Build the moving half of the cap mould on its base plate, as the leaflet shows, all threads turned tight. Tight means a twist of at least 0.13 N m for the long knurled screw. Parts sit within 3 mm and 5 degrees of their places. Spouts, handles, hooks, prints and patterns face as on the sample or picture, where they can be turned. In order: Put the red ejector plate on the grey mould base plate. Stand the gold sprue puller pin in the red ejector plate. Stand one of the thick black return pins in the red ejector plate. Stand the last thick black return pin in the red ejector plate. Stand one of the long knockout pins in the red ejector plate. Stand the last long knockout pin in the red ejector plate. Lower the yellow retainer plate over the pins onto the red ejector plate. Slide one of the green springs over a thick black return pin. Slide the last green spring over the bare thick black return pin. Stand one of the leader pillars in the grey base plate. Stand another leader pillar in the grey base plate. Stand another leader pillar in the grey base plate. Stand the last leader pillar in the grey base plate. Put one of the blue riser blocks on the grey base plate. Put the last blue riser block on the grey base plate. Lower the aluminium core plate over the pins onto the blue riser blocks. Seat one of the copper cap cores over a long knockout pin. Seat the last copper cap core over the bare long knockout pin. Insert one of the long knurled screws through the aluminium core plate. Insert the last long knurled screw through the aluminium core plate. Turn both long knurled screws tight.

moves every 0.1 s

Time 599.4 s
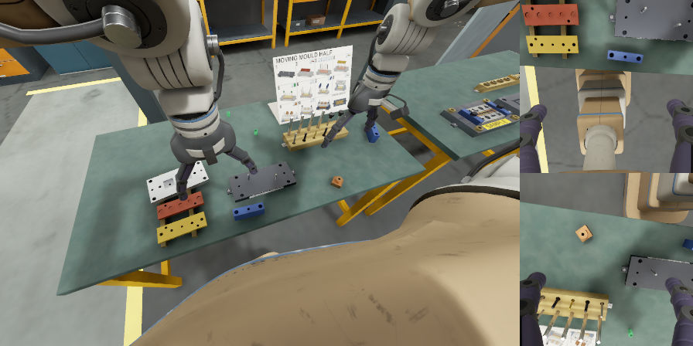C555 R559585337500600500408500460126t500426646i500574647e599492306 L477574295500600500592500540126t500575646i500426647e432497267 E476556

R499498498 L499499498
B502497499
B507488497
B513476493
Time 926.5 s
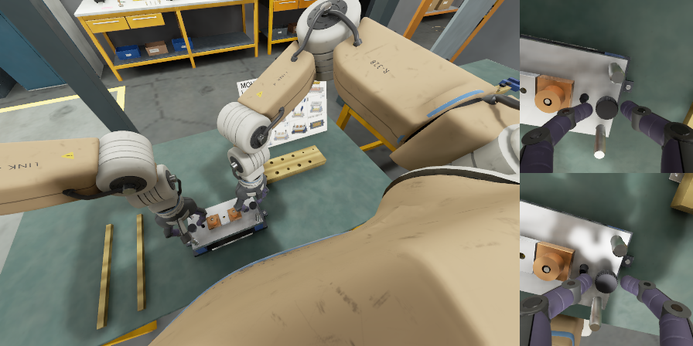C554 R493627308500600500576500565030t500476646i500523647e527526335 L448626290499600500424499435030t500524646i500477646e411531263 E468555

R500499498500451500500 L500499498501450500500
R500499498500451500500 L500499498500451500500e499504500
R500499499499454500500 L500499499500454499500e499499500
R501498500500471500500 L500498499501471500500
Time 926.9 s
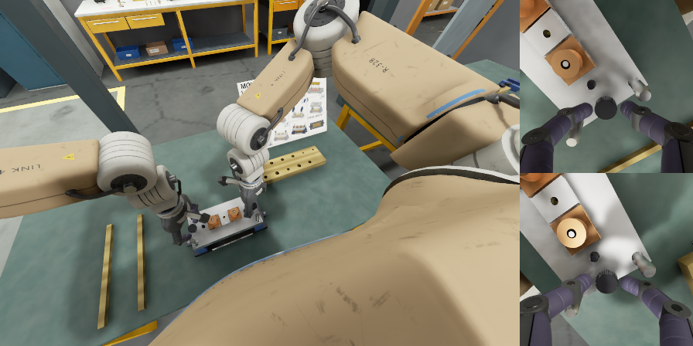C554 R493627308501600500514500599030t500476646i500523647e526525334 L448627290500600500486500401030t500524646i500477646e410533263 E468555

hold
R500499498 L500499498500499500500
hold
Rt500506500i500495500 L500499499t500494500i500504501
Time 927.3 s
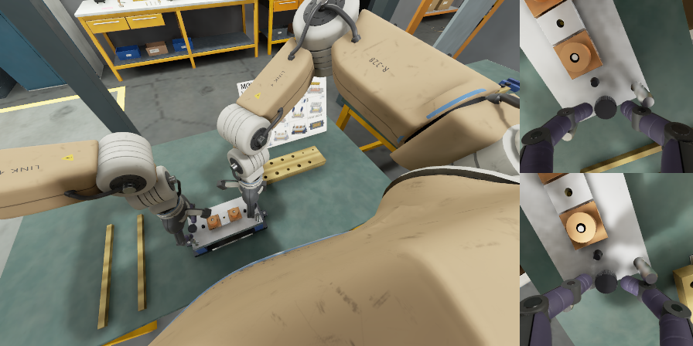C554 R493627308500600500505500600030t500476646i500523647e526524334 L448627290499600500496500400030t500524646i500477646e409533263 E468555

R500499499500502500500 L500499499500502500500
R500499499500503500500t500506500i500495500 L501499499500503500500t500494500i500505500
R501498499500504500500t500503499i500497499 L501499499500504500500t500497499i500505499
R501498499500507500500t500508497i500489496 L500499499500507500500t500492496i500512495
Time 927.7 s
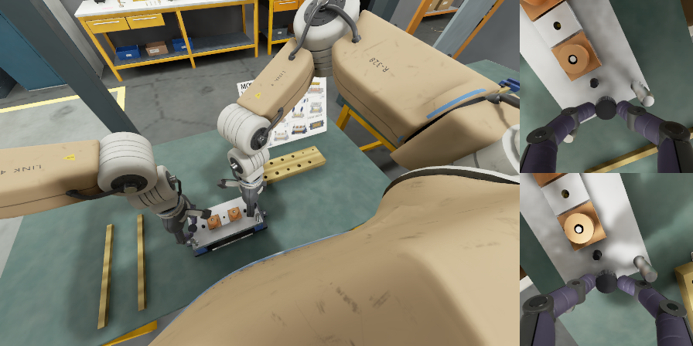C554 R493627308500600500510500600021t500481647i500519647e526524334 L448627290499600500490500400021t500519646i500481647e410533263 E468555

R500499499500523500500t500513494i500482492 L500498499500523500500t500487494i500519492
R500499499500540500500t500513494i500482492e503503502 L500498498500540500500i500518493
R500498499500548500500t500515494i500480492 L501498498500548500500t500486495i500520492
R500498499501550500500t500517493i500477490 L501498499500550500500t500485494i500522491e507487502
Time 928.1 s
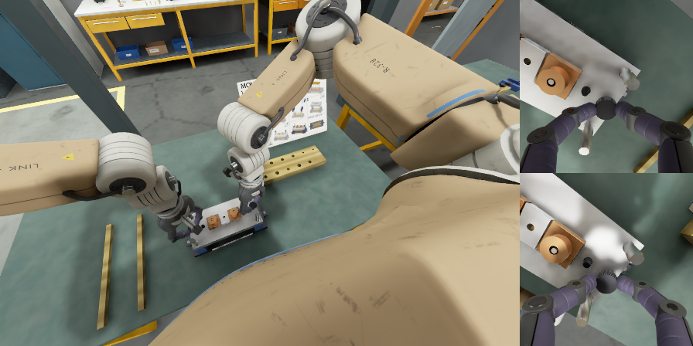C554 R493627308500600499564500577018t500482646i500517646e527526334 L448627290499600500436500423019t500518645i500483646e411530263 E468555

R500498498501549500500t500518492i500475489 L501498499500550500500t500484494i500522490
R500498498500549500500 L500498499500549500500i500521491
R500498499500549500500t500517493i500475489 L500498498500548500500t500485494i500520491
R500498498500549500500i500476490 L501498498500549500500t500486494i500519492
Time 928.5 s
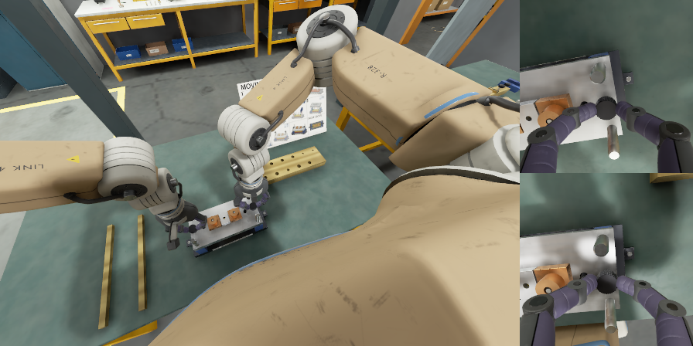C554 R493628308500600499599500513018t500483645i500518646e528530335 L448628290499600500401499487018t500518646i500483646e413526263 E468555

R500498498500550500500 L501498499500550500500t500487495i500518493e509487501
R500498498500549500500 L501498499500549500500
R500498498500548500500t500515494i500477491e501503500 L501497498500549500500i500517493e502497500
R500498498500546500500i500478491 L501498498500546500500t500487495
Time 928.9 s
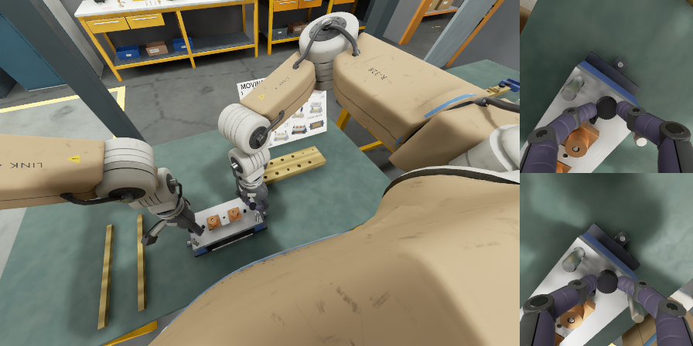C555 R493628308500600499582500443018t500483646i500518646e530532336 L448627290499600500418499557019t500518646i500483646e416522264 E468555

R500498498500530500500t500514494 L501498499500529500500e499502500
Ri500479491 Li500516494
Rt500513495i500480492 Lt500488495
hold
Rt500510496i500485494 Lt500491497i500512496
R499498498500498500500t500503499i500495499 L501498498500498500500t500497499i500504499
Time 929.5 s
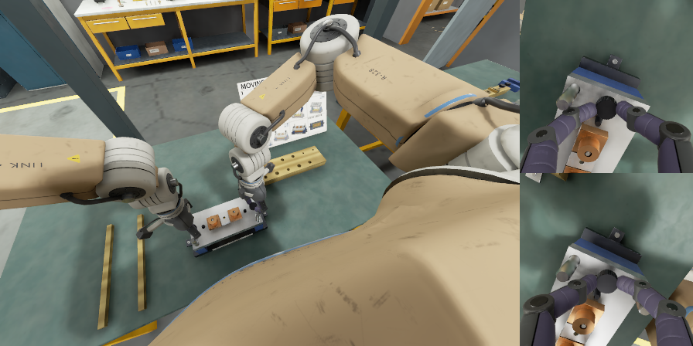C554 R493628308500600499571500429018t500483646i500518646e530532336 L448627290499600500429499570019t500518646i500483646e416522264 E468555

R499498498500497500500t500499500i500501500 L501498498500497500500t500501500i500499500
R499498498501496500500t500497500i500503500 L501498498500496500500t500503500i500497500
R500498498501492500500t500496500i500504500 L500498499500492500500t500504500i500495500
R500499498500476500500 L499499499501476500500i500496500
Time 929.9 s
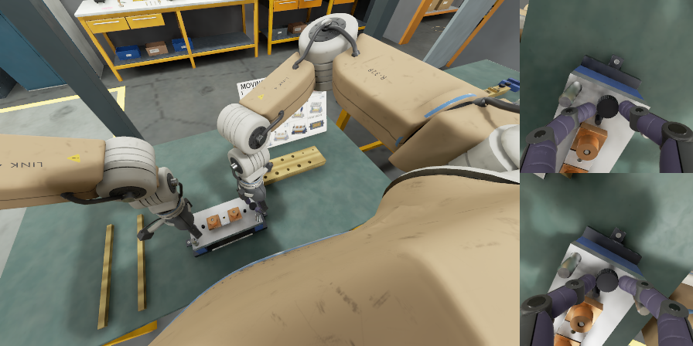C554 R493627308500600500576500435024t500480646i500521646e529532336 L448627290499600500424499565025t500522646i500480646e415522264 E468555

R500499499500459500500t500497500i500501500 L500499498501459500500
R500498499500452500500i500501500 L500499498500452500500
R500498499500450500500 L499499499500450499500i500499500e494511499
R500499499500451500500t500499500 L499499499500451500500
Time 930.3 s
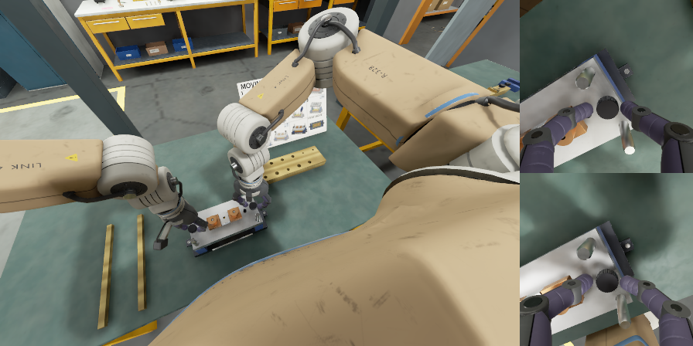C554 R493627308500600500600500496029t500477646i500523646e529530335 L448627290499600500400499504029t500523646i500478647e412527263 E468555

R500499498500451500500e498492499 L500499499500451500500
R501499499500451500500 L500499498501451500500
R500498499500451500500 L500498498501451500500e495509499
R500498499500450500500 L500499498500450500500
